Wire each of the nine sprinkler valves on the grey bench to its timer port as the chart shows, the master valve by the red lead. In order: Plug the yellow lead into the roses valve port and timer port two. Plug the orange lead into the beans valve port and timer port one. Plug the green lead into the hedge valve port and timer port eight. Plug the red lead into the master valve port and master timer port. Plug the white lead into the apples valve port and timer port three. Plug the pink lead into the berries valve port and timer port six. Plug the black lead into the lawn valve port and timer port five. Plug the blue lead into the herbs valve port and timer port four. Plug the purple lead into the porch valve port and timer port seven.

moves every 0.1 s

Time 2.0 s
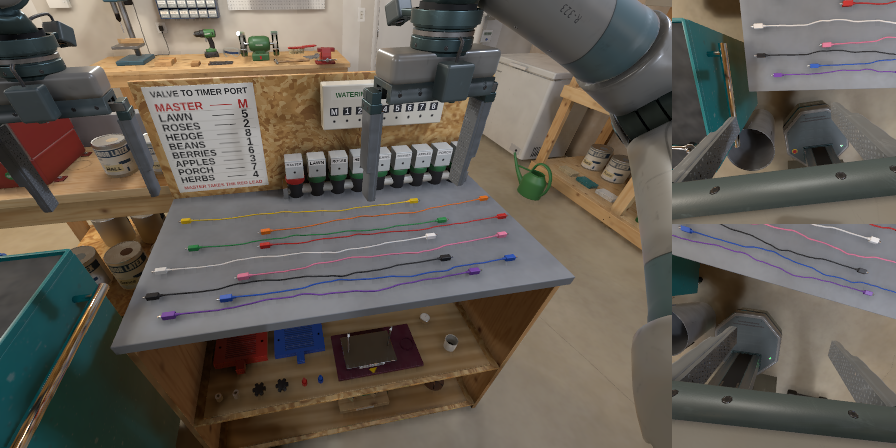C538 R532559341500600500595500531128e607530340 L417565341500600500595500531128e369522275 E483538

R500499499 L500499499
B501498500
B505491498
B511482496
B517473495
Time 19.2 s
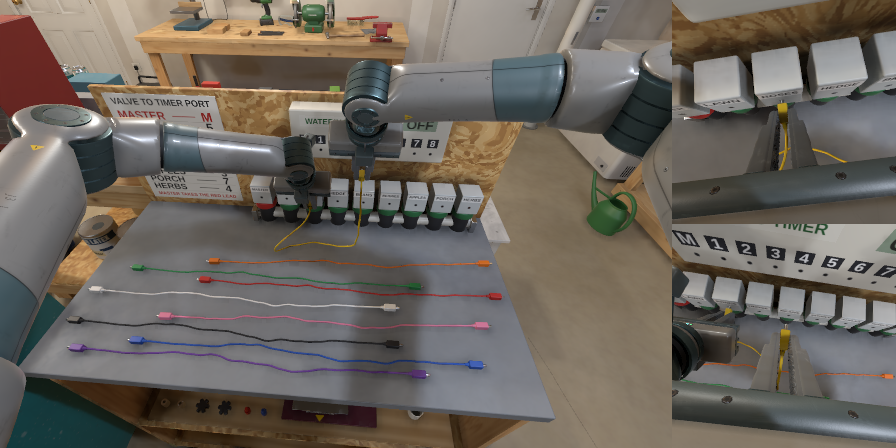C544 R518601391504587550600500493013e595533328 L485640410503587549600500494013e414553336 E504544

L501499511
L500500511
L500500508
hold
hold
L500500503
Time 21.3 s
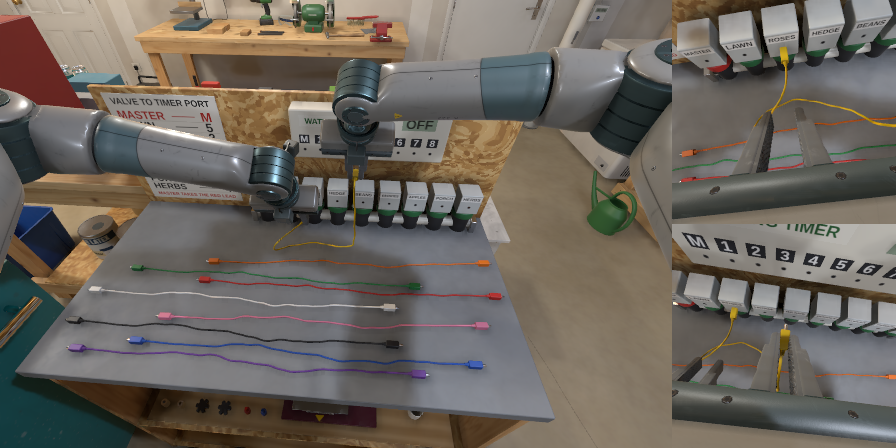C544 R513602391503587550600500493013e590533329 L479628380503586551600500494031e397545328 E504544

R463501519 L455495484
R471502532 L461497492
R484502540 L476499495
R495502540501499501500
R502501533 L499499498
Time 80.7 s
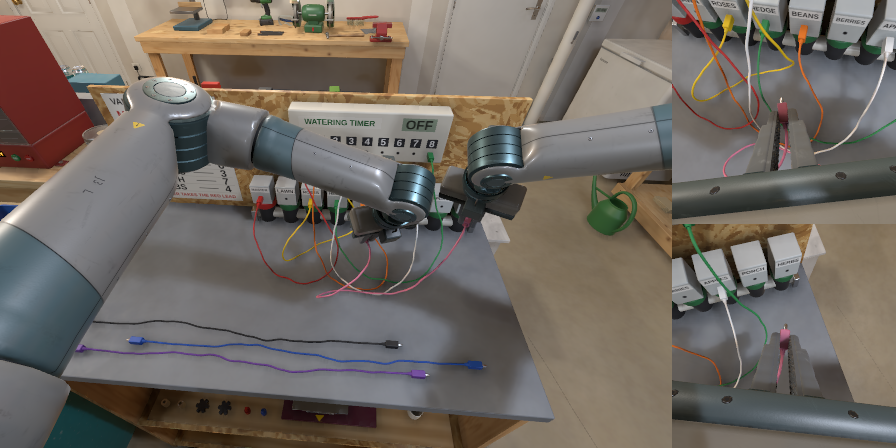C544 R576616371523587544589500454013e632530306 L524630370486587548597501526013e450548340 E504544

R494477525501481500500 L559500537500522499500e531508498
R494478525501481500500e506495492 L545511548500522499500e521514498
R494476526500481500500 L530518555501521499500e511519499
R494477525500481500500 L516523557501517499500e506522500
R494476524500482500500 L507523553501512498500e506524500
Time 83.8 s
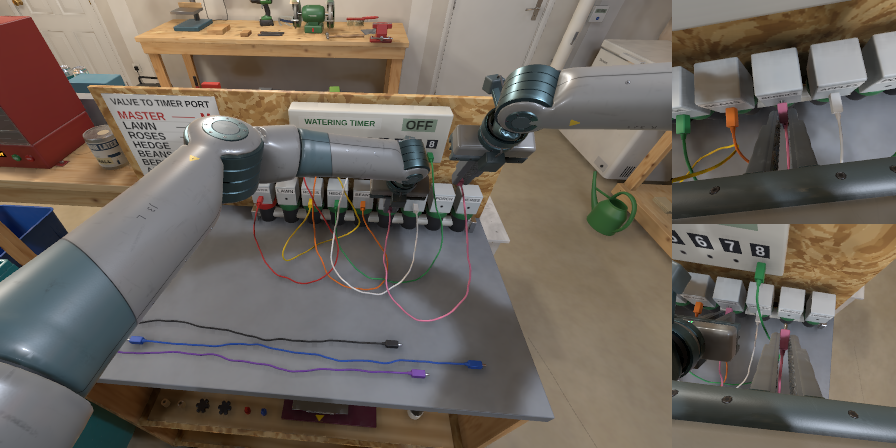C544 R573602387503587550600500493013e636524302 L540640407503588548600501494013e464559339 E504544

L499499510
hold
L499499506
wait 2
L499499503
L499499501502500499518
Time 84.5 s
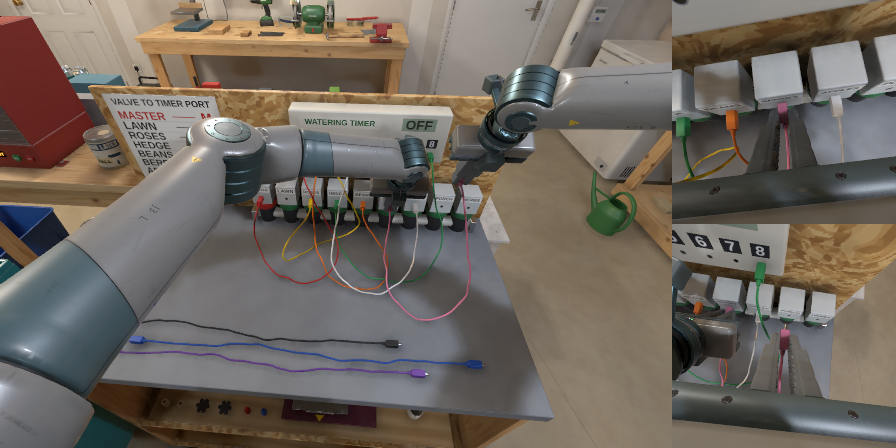C544 R573602388503587550600500493013e636524302 L540640408503587549600501494017e465559339 E504544

L499499500
hold
hold
L498496495
L497494488e499495501
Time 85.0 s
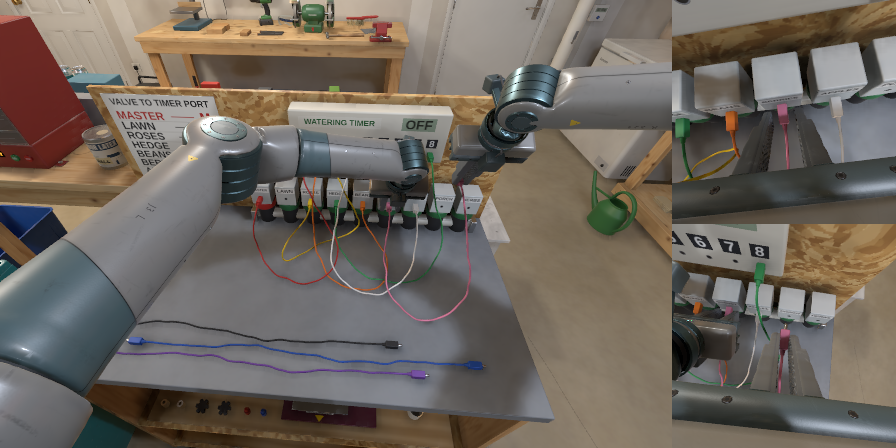C544 R573602387503587550600500493013e636524302 L540640407503587550600500494031e463559339 E504544

L497491477e494491502
L496486464e489484503
R497499499 L495481452
R488498499 L492477445
R477498500 L488476440
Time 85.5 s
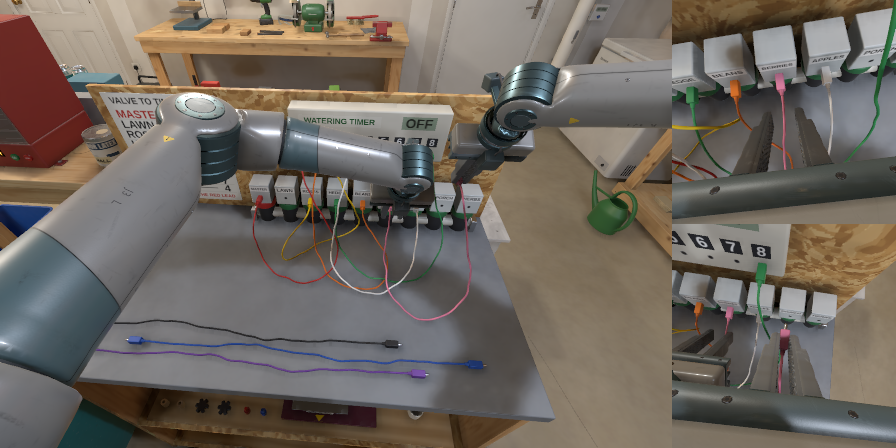C544 R571601387503587550600500493013e635524302 L539633391503586550600500494031e457552339 E504544

R463498501e474495522 L478477443e475479502
R452499503e467494527 L466480449
R443499505e458493531 L451485463
R440500509 L441491475
R443500519 L437495488
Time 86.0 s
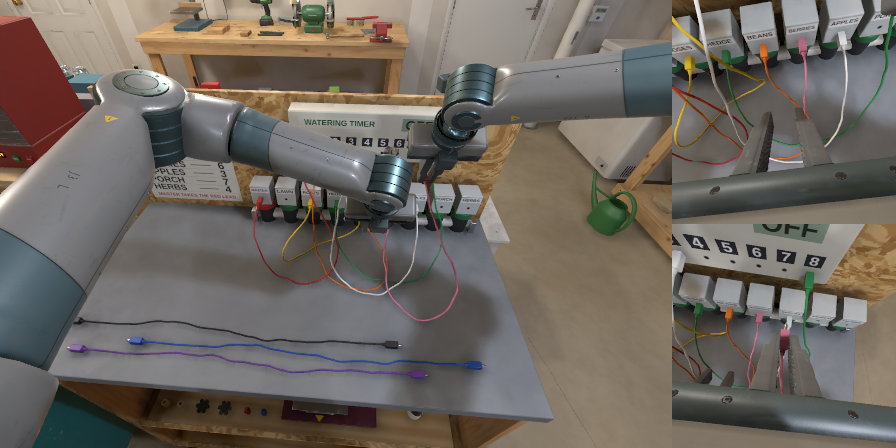C544 R552602390503587550600500493013e621522312 L523628374504586550600500493031e442545340 E504544

R452501530 L438498494
R470501538 L446499498e450496493
R486501541 L457499498
R498501535 L474499499
R502500527 L488499498
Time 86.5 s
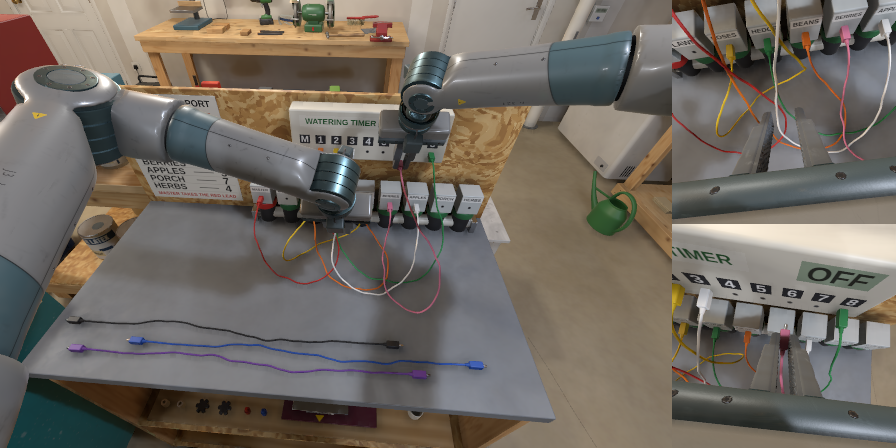C544 R542603404504587549600500493013e607525321 L505627373504587550600500494031e423543337 E504544

R502500516
hold
hold
hold
hold
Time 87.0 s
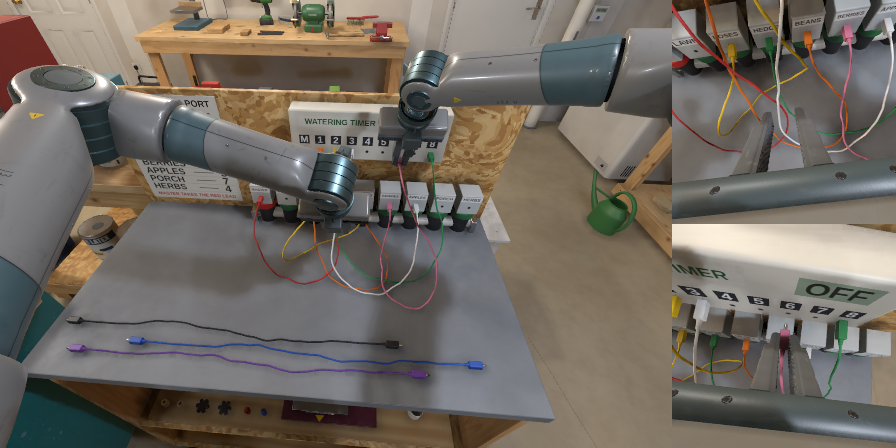C544 R542603407503587550600500493013e605526322 L505627373503587550600500494031e422543337 E504544

hold
hold
R501498499 L501499499
hold
hold
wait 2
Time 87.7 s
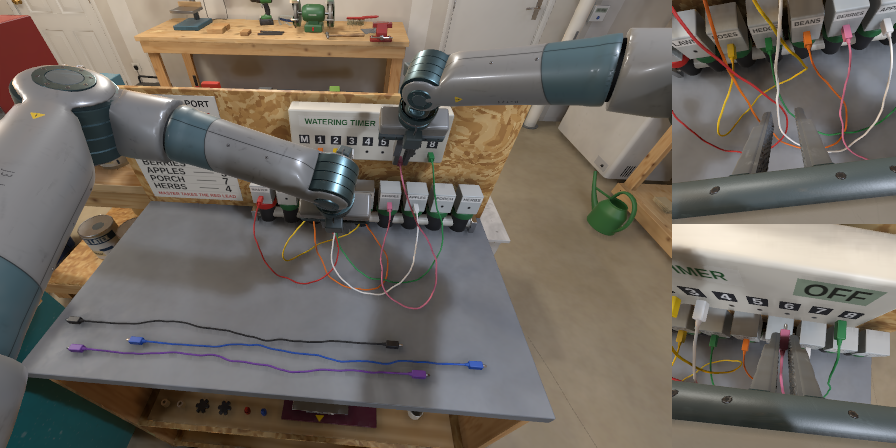C544 R542603407503587550600500493013e606526322 L505627373503587550600500494031e422543337 E504544

R500499504
R500499509
R500499512
R501499511
R501499511
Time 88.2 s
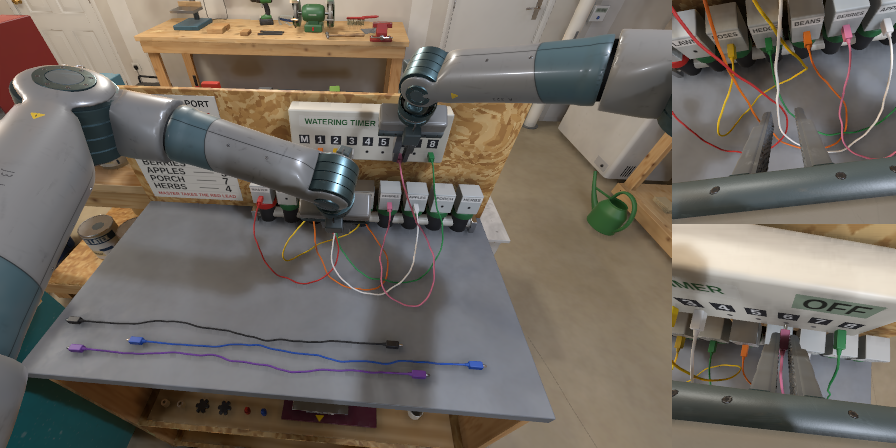C544 R543603411503587550600500493013e604527323 L505627373503587550600500494031e422543337 E504544

R501499510
R501499510
R501499510
R501499509
hold
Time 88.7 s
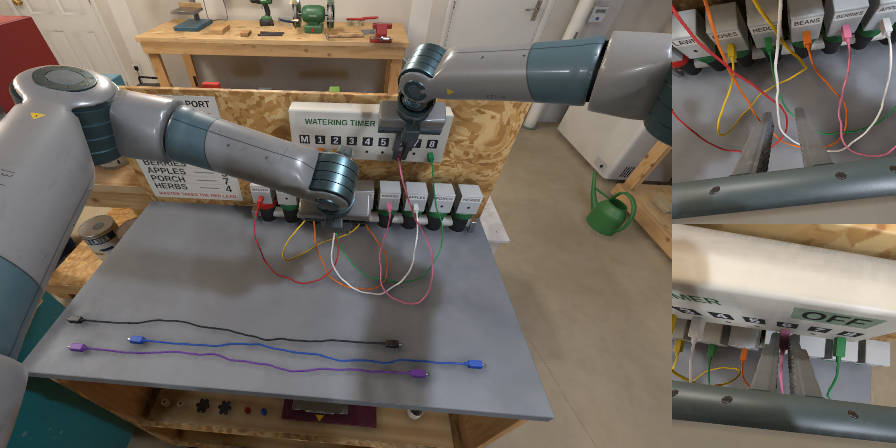C544 R543603415503587548600500493013e602528325 L505627373503587550600500494031e422543338 E504544

hold
hold
R500499502
R500499499502500500517
hold
hold
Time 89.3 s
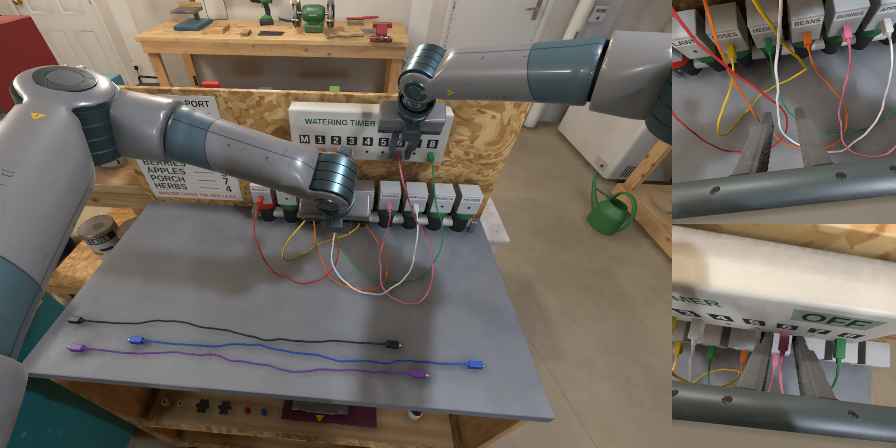C544 R543603414503587549600500493030e602528324 L505627373503587550600500494031e422543337 E504544

hold
R500497495 L497498497
R499496487 L487500495500496500500
R498494478e507491495 L473502492500492500500
R497491466500503500500 L457505489500487500500
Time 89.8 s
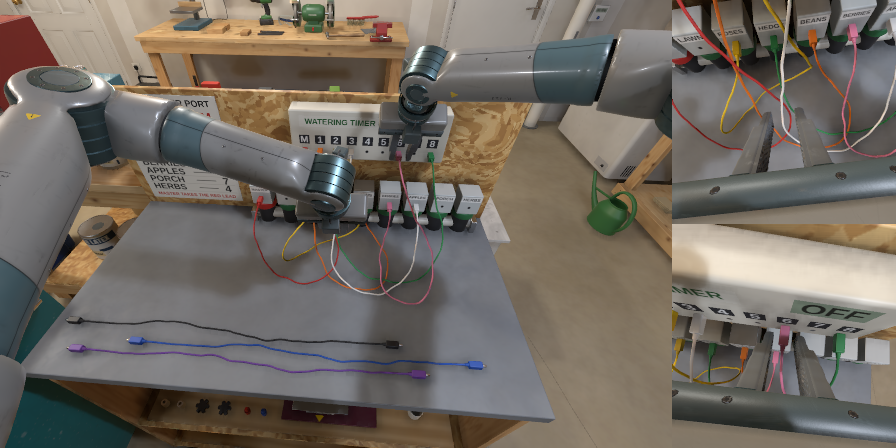C544 R543602411503587550600500493030e604527323 L502628372502587550600500497031e420543336 E504544

R496489458500506500500 L445506486500484500500
R496490452500512500500 L436507483500482500500e461506488
R496494450499517500500 L432507482500480500500e460504486
R496501450499520500500 L430507482500480501500
R495508451499522500500 L430508482500479501500
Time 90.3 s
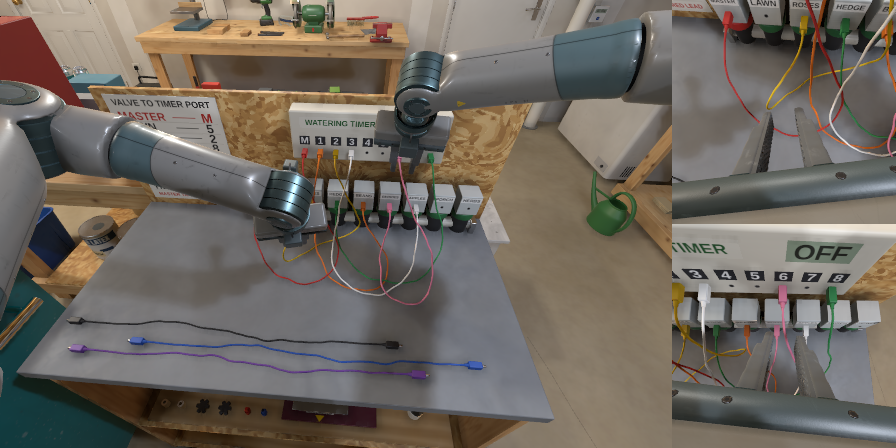C544 R542600393511586549597501477030e606520320 L477631366490587549598499522031e404545331 E504544

R495515453499522500500 L430508481500479501500e457508480
R495519455499522499500 L429508481500479501500e456507477
R496524457499522499500 L429508481500479501500e454507474
R496527458499522499500 L430508481500479500500e454506471
R497529459500522500500 L430507481500479500500
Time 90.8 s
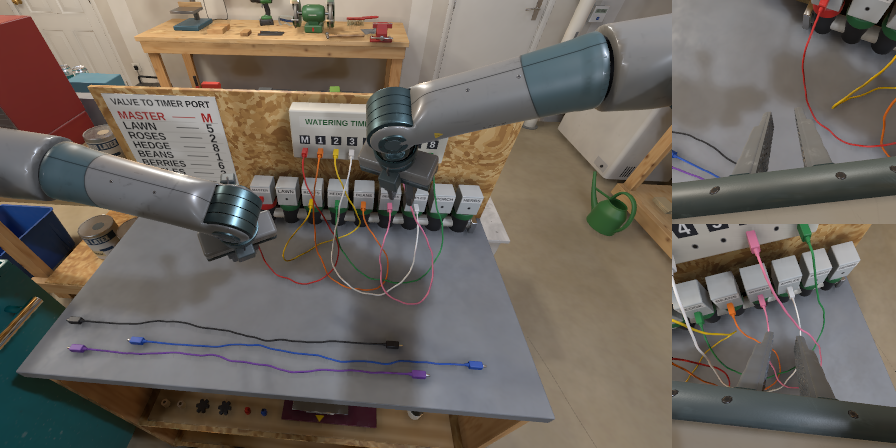C544 R540608375526587543586500448030e599520323 L448635358476587544587500549031e385548321 E504544

R497530459500522500500 L431507482500479500500
R497530460500522500500 L431507482500479501500
R497529460500522500500e476518512 L431508481500479501500e460506462
R497529460499522500500e477518511 L431508481500480501500e462504462
R497529460499522500500 L431507481500480501500
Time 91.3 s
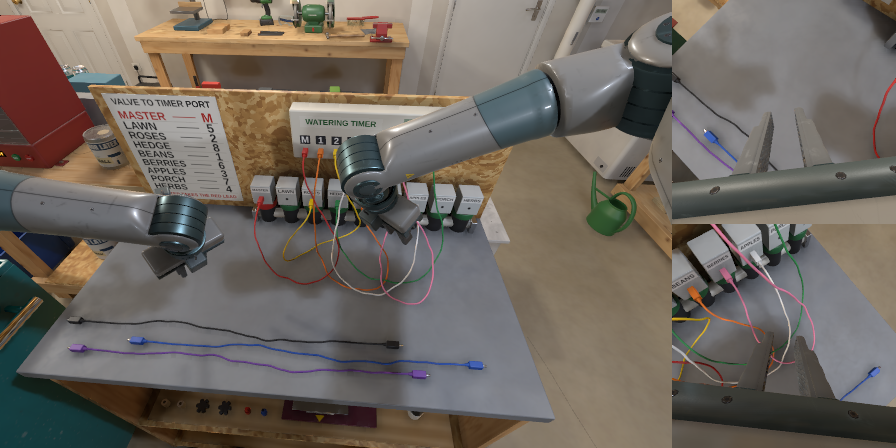C544 R539620359538586533565500424030e590527327 L419638351464587534569500573031e367551305 E504544

R497529460499521500500 L432507482500480501500
R497530460500521500500 L432507482500479500500
R497530460500521500500 L432507482500479500500e471505456
R497530460500522500500 L432507482500479500500e473503457
R497530460500522500500 L432508482500480501500e477503460
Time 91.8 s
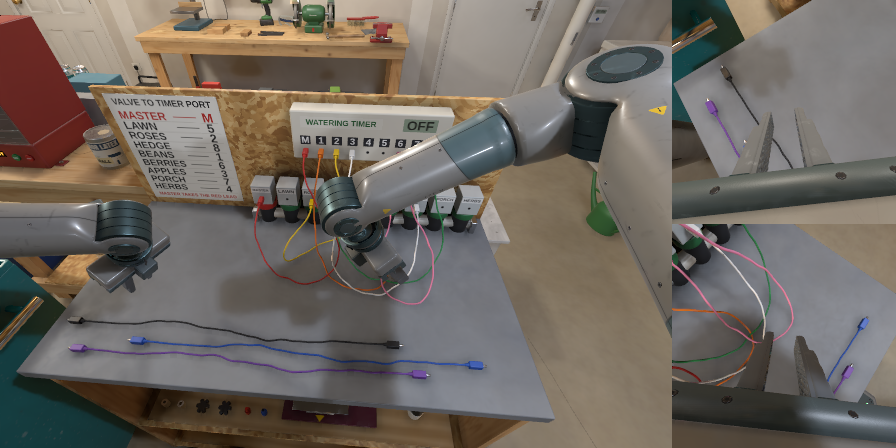C544 R537633343546587520539500408030e582537331 L391642343456587522545500589031e354553286 E504544

R498530461500522500500 L433511482500480501500e481505462
R498531462500522500500 L434515482500480501500e483506465
R498532463500522500500 L436519482500480501500e488507472
R497533466500521500500 L443523484500481500500
R497533469500519501500 L451523486500484500500
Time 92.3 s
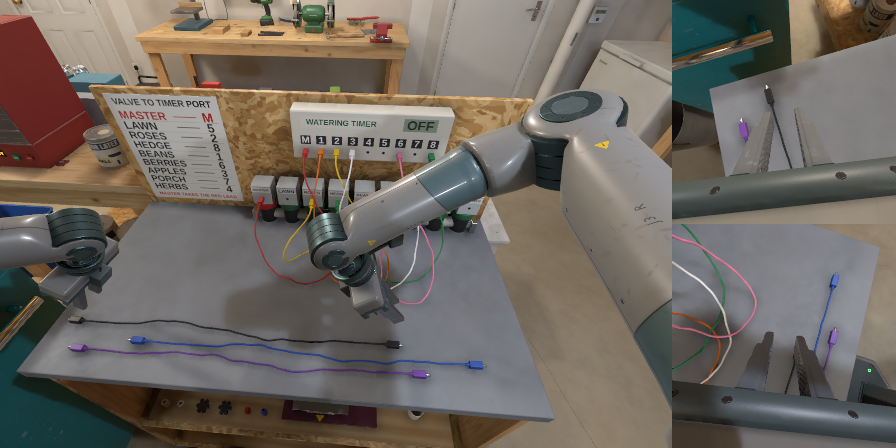C544 R536646328550586505509500400030e578549333 L364649336451587509518500598031e347555272 E504544

R498529475500515501500 L462521489500488500500
R500523481500511501500 L471515492500492501500
R500513488 L484508495
L493503497501498501500
hold
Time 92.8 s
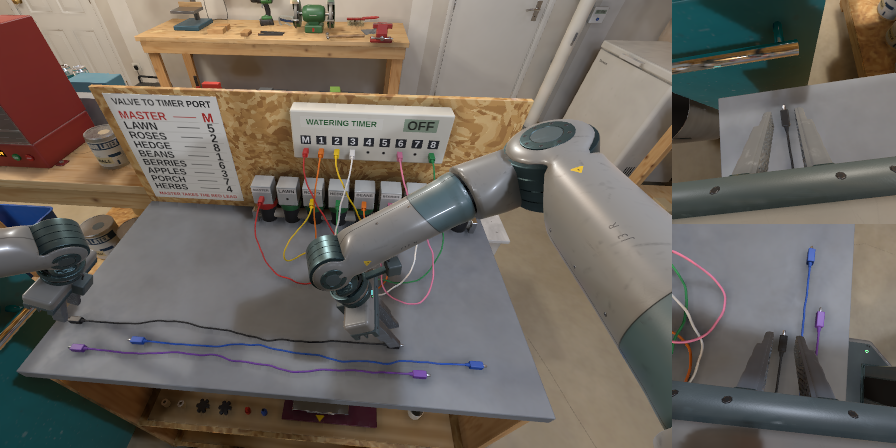C544 R536655321550587497494501400030e577557333 L353655333450587502506501600031e345557268 E504544

hold
R501500499 L501499499500500500500
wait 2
L501498499
R502500499 L502498499
hold
L502498499
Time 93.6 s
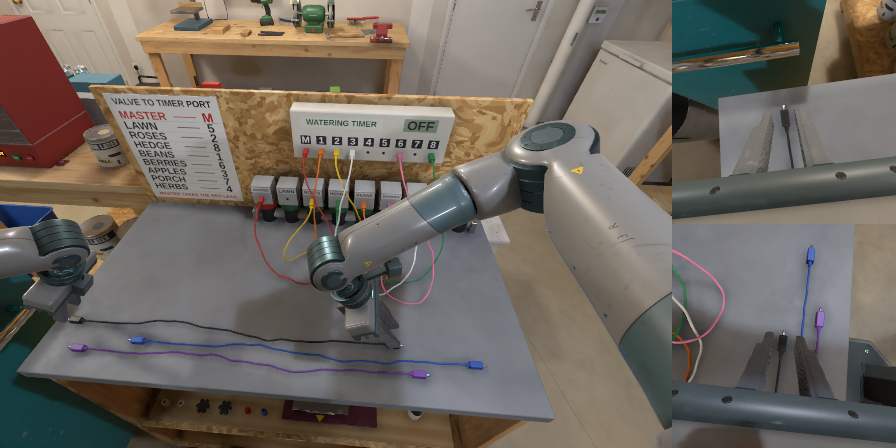C544 R536655321550587497494500400030e577558333 L353655333450587503506500600031e345557268 E504544

hold
hold
R500508500 L501507499
R500517500500499500500 L501516499
R501523500 L501523499
R501523500 L501522499
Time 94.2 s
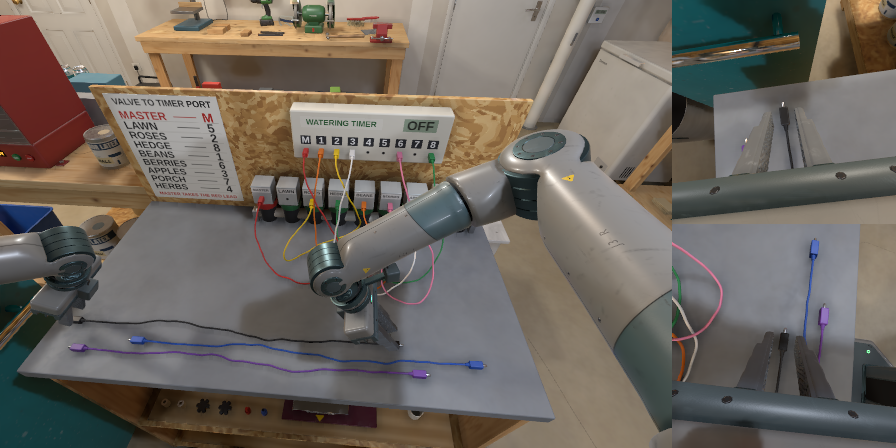C544 R536661321550587497495500400030e576561333 L353661333450587502505500600031e346558270 E504544

R501519499500499500500 L501518499
R501513499 L501512499
R501507498 L501507499
L501502499
hold
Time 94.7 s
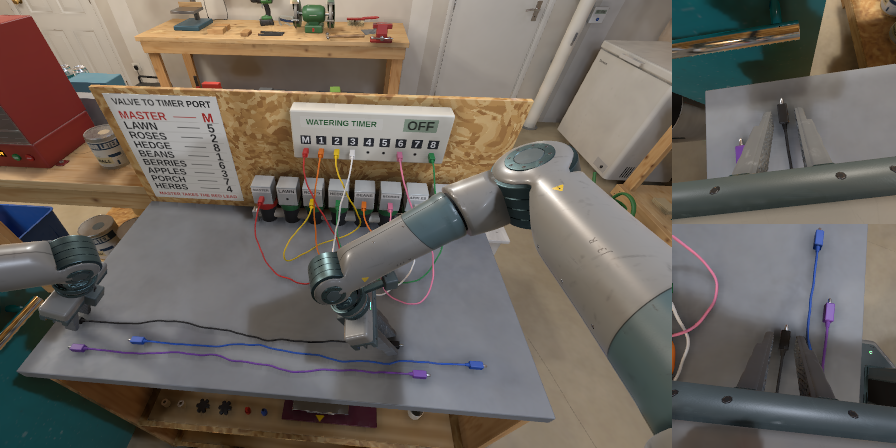C544 R536665321550587498495500400030e576565333 L353665333450587503506500600031e347560272 E504544

R500500499500500500470 L501498499500500500470
hold
hold
L501499499
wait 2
R498489499 L504487499e500495501
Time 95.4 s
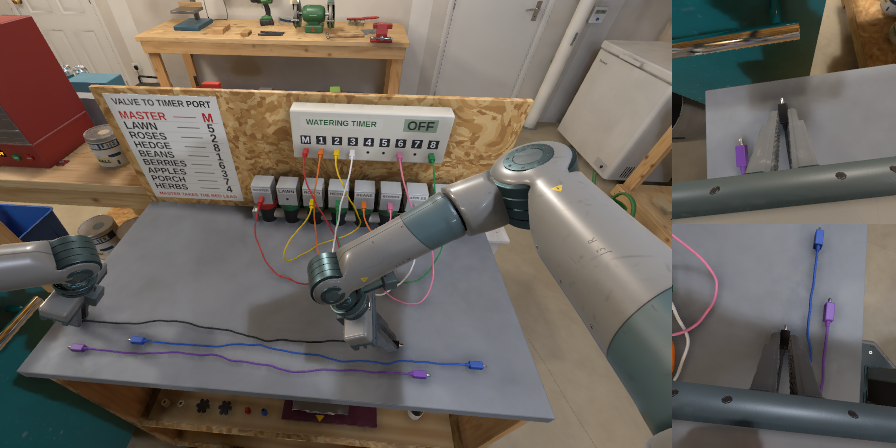C544 R536665321550587498495500400013e575565333 L353665333450587503506500600013e347560272 E504544

R495478500500499500500 L508475499500501500500e498490497
R492464502500495500500 L516460500500505500500
R491458504500489500500 L524453502500511500500
R491455511500483500500 L538455508500516500500
R493457519500480500500e495460501 L549462514500520500500
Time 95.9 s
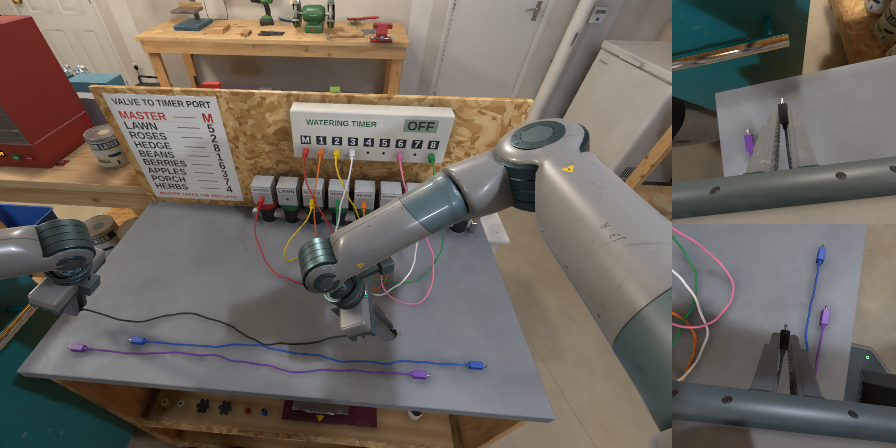C544 R532653323550587503505500400013e574556334 L360652334451587508515500599013e346556269 E504544

R496460528500478500500e497462499 L560472521500522500500
R499464534500478500500 L564479525500523501500
R501468538500478500500 L567485526500523500500e518498541
R502468539501478500500 L566485525500523500500e522494542
R502470540501477500500 L567486525500523500500e526490545
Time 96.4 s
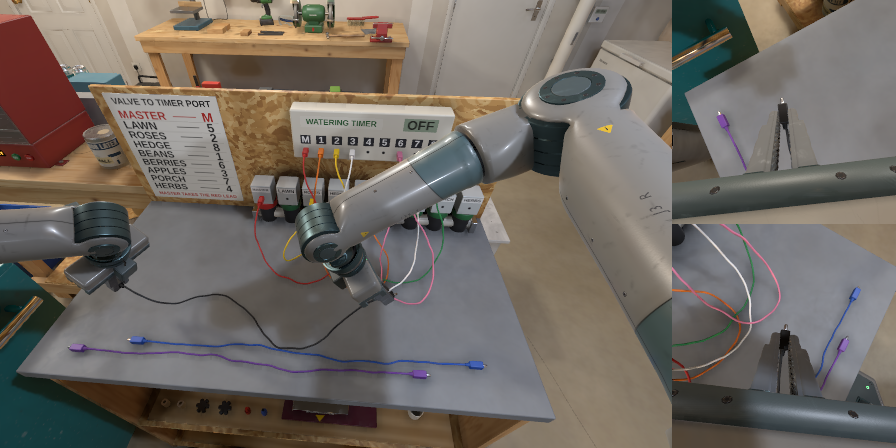C544 R531638337546587517536500407013e575541332 L385643345455587523546500589013e351553282 E504544

R502471540501477500500 L567487525500523500500
R502472540500477500500 L568487526500523500500
R502471541500477500500 L568486526500523499500
R503471541500477500500 L568486526500523499500e532490540
R502471541501477500500 L567486525500523499500
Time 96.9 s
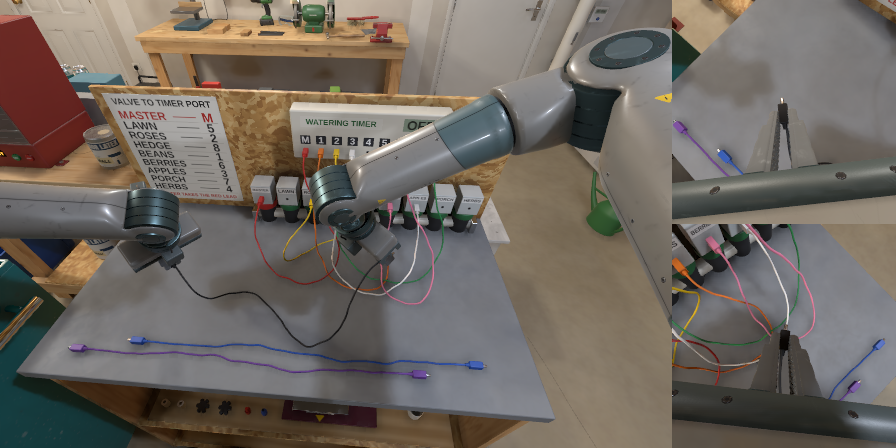C544 R531627354538587531564499423013e582531330 L412638356465587536572501570013e363550300 E504544

R502471540501478500500 L567486526500523500500
R502472540501478500500 L567486526500523500500
R502471540501477500500 L568486526501523500500e538491534
R503471541500477500500 L568487526501524499500e538489531
R503471540500477500500 L568487527501524499500
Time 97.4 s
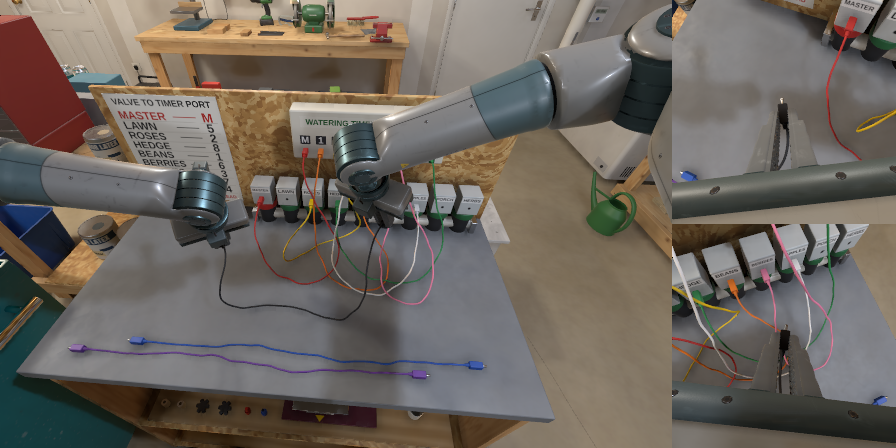C544 R531615371526587542585499448013e591524326 L439632367478587545591501543013e377546314 E504544

R503471541501478501500 L566488529500524499500
R503474542501477501500 L561493536500523500500
R503476543501477501500 L553501543500523500500e534501522
R503480545501477500500 L540510551500523500500e527505517
R503484546501478500500 L527518556501522499500e519510512
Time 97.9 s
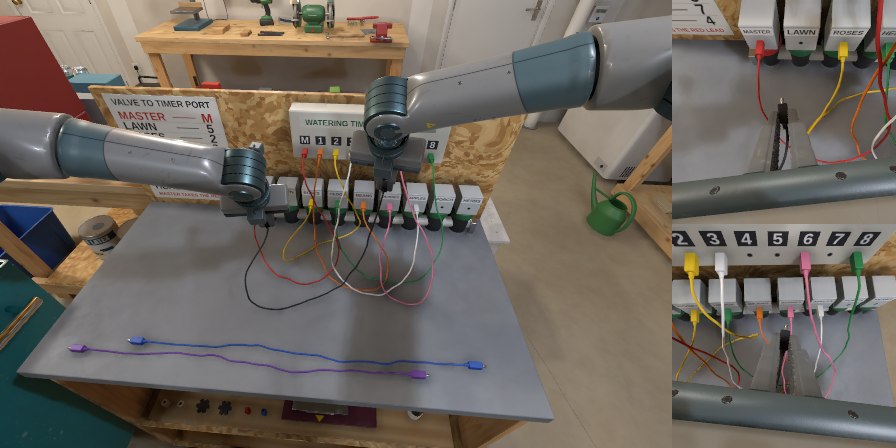C544 R532605389511587548597500478013e599522323 L463631384494587549599501511013e391544324 E504544

R503491546501483500500 L515521556501517499500
R503496545501489500500 L507522551501512499500
R503499538 L503518541
R502500529 L501514530
R502499517 L500508517
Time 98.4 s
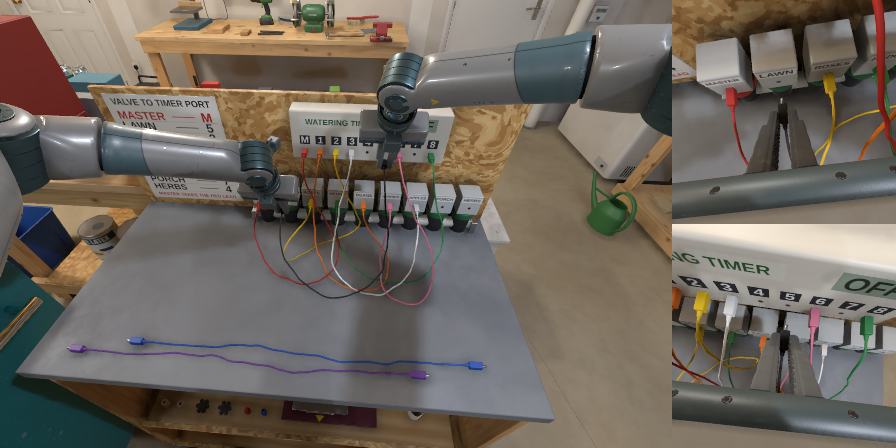C544 R533604406503587549600500493013e599526324 L467640403503587549600500494013e397550328 E504544

hold
hold
hold
hold
hold
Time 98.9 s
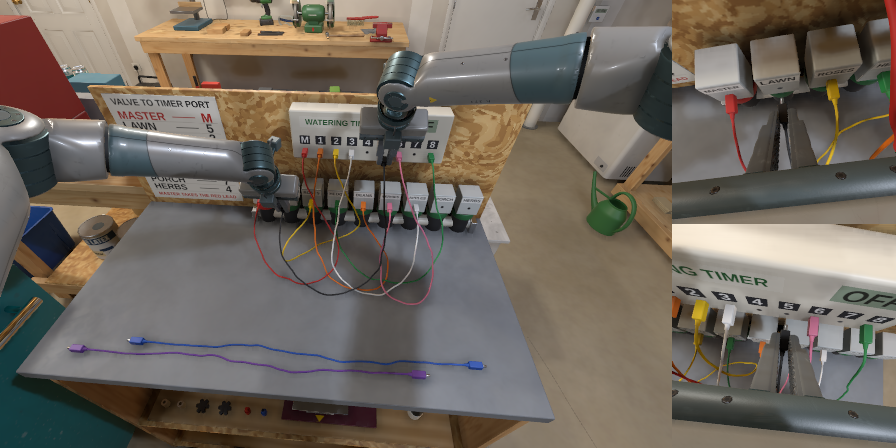C544 R533603408503586550600500493013e598526325 L467641406503587550600500494013e398551329 E504544

hold
hold
R500499498 L500499498
hold
hold
R500499498
